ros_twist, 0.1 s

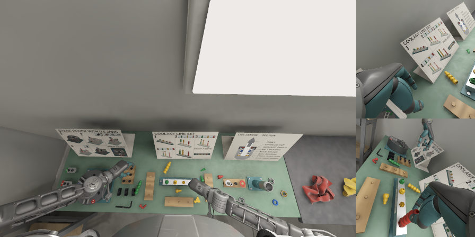R 95 -98 953, 0 1 -100, 51 86 1, 2, tips 15 35 123, 16 59 125, 7 45 63, -10 43 56. L 188 293 1024, -10 -18 -98, -88 47 1, 18, tips 15 -24 124, 15 -70 125, 6 -44 74, -10 -40 66. Base. Head 0 69. Camera 216 0 1816, 36 0 -93, 0 -100 0

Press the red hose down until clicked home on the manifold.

right_twist: {linear: {x: 0.000, y: 0.008, z: 0.028}, angular: {x: 0.00, y: 0.00, z: 0.00}}
right_gripper: {position: 0.000}
right_thumb: {thumb_x: 0.000, thumb_y: 0.000, thumb_z: 0.000}
right_index: {index_x: 0.000, index_y: 0.000, index_z: 0.000}
right_middle: {middle_x: 0.000, middle_y: 0.000, middle_z: 0.000}
right_ring: {ring_x: 0.000, ring_y: 0.000, ring_z: 0.000}
left_twist: {linear: {x: 0.000, y: 0.000, z: 0.000}, angular: {x: 0.00, y: 0.00, z: 0.00}}
left_gripper: {position: 0.018}
left_thumb: {thumb_x: 0.000, thumb_y: 0.000, thumb_z: 0.000}
left_index: {index_x: 0.000, index_y: 0.000, index_z: 0.000}
left_middle: {middle_x: 0.000, middle_y: 0.000, middle_z: 0.000}
left_ring: {ring_x: 0.000, ring_y: 0.000, ring_z: 0.000}
cmd_vel: {linear: {x: 0.000, y: 0.000}, angular: {z: 0.00}}
head: {pan: 0.00, tilt: 0.00}
